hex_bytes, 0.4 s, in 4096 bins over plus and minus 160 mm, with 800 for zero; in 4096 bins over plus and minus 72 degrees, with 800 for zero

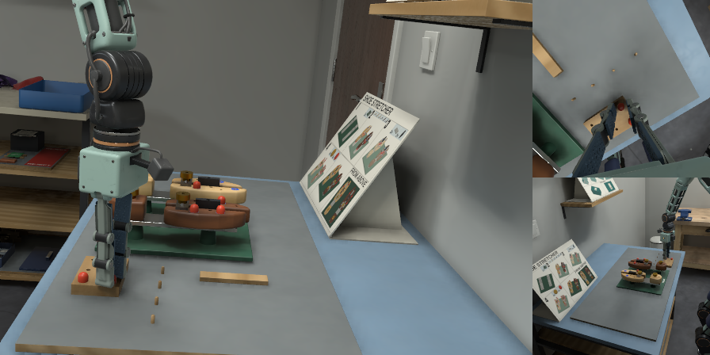R -188 377 846, 0 100 0, -26 0 -96, 25. Base. Camera 1229, 3 25 97, 99 -10 0

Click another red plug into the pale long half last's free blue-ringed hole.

8057F680D800800800FFF800800800
